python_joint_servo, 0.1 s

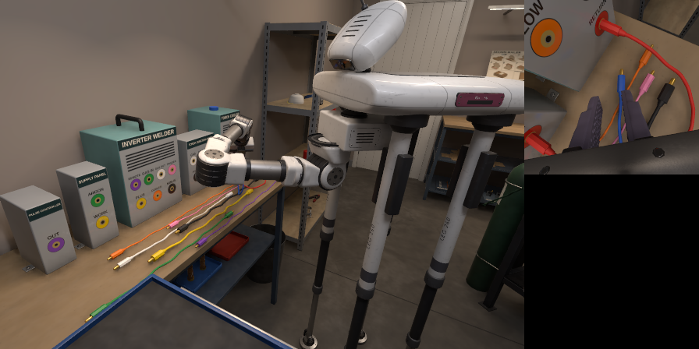R joints -12 95 78 127 95 65 -30, 470 -423 125, 0 -57 -82, -100 -1 0, 24. Torso joints 594. Base. Camera 613 780 558, -19 -90 -39, -98 19 3
arm.servo_j([-0.206, 1.662, 1.369, 2.220, 1.665, 1.137, -0.528])
arm.gripper.move(0.024)
torso.move(0.594)
base.move(0.000, 0.000, 0.000)

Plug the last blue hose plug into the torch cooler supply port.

arm.servo_j([-0.196, 1.594, 1.442, 2.193, 1.666, 1.083, -0.341])
